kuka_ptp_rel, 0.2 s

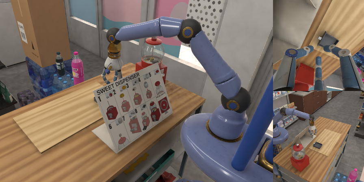R joints -9 41 17 69 -14 69 29, 607 176 186, 6 -2 -100, 100 -4 6, 33, tips 0 -24 146, 21 12 146, -21 12 146. Torso joints 574. Base. Camera -85 806 766, 53 -63 -56, -74 -67 5

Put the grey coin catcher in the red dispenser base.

PTP_REL {A1 -0.03, A2 3.22, A3 -0.70, A4 3.85, A5 -0.63, A6 -6.83, A7 -0.08}
GRIP(33.3)
